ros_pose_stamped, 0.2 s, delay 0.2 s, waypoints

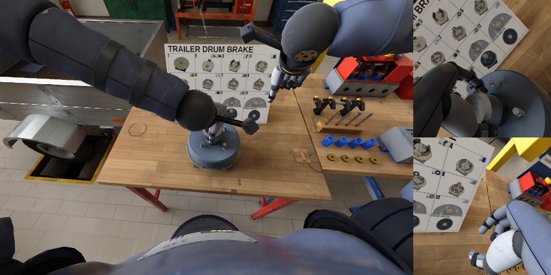R 449 -251 1093, 0 0 -100, 77 -64 0, 19, tips 15 24 124, 15 71 126, 6 44 74, -10 40 66, -21 39 60. L 403 -76 1002, 2 -1 -100, -89 45 -3, 48, tips 12 -7 124, 21 -69 124, 10 -72 124, -10 -43 56, -22 -42 51. Base. Head -7 56. Camera 118 -9 1393, 56 -7 -83, -13 -99 0
right_pose: {position: {x: 0.4493, y: -0.2508, z: 1.0927}, orientation: {x: -0.906, y: -0.422, z: -0.001, w: 0.001}}
right_gripper: {position: 0.0185}
right_thumb: {thumb_x: 0.0151, thumb_y: 0.0235, thumb_z: 0.1241}
right_index: {index_x: 0.0151, index_y: 0.0706, index_z: 0.1255}
right_middle: {middle_x: 0.0062, middle_y: 0.0436, middle_z: 0.0738}
right_ring: {ring_x: -0.0095, ring_y: 0.0399, ring_z: 0.0658}
right_little: {little_x: -0.0212, little_y: 0.0389, little_z: 0.0597}
left_pose: {position: {x: 0.4028, y: -0.0755, z: 1.0019}, orientation: {x: -0.525, y: 0.851, z: -0.012, w: 0.007}}
left_gripper: {position: 0.0484}
left_thumb: {thumb_x: 0.0123, thumb_y: -0.0074, thumb_z: 0.1239}
left_index: {index_x: 0.0210, index_y: -0.0691, index_z: 0.1239}
left_middle: {middle_x: 0.0099, middle_y: -0.0724, middle_z: 0.1238}
left_ring: {ring_x: -0.0102, ring_y: -0.0429, ring_z: 0.0560}
left_little: {little_x: -0.0220, little_y: -0.0422, little_z: 0.0507}
base: {forward: 0.0000, left: 0.0000, turn_left: 0.000}
head: {pan: -0.126, tilt: 0.978}

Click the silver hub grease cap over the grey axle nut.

right_pose: {position: {x: 0.4521, y: -0.2507, z: 1.0929}, orientation: {x: -0.906, y: -0.422, z: 0.000, w: 0.001}}
right_gripper: {position: 0.0179}
right_thumb: {thumb_x: 0.0152, thumb_y: 0.0232, thumb_z: 0.1241}
right_index: {index_x: 0.0145, index_y: 0.0698, index_z: 0.1254}
right_middle: {middle_x: 0.0058, middle_y: 0.0431, middle_z: 0.0736}
right_ring: {ring_x: -0.0096, ring_y: 0.0399, ring_z: 0.0658}
right_little: {little_x: -0.0210, little_y: 0.0388, little_z: 0.0597}
left_pose: {position: {x: 0.4033, y: -0.0715, z: 1.0039}, orientation: {x: -0.524, y: 0.852, z: 0.000, w: -0.002}}
left_gripper: {position: 0.0322}
left_thumb: {thumb_x: 0.0166, thumb_y: -0.0434, thumb_z: 0.1181}
left_index: {index_x: 0.0224, index_y: -0.0583, index_z: 0.1220}
left_middle: {middle_x: 0.0063, middle_y: -0.0597, middle_z: 0.1207}
left_ring: {ring_x: -0.0101, ring_y: -0.0445, ring_z: 0.0529}
left_little: {little_x: -0.0220, little_y: -0.0428, little_z: 0.0492}
base: {forward: -0.0001, left: 0.0000, turn_left: 0.000}
head: {pan: -0.125, tilt: 0.978}
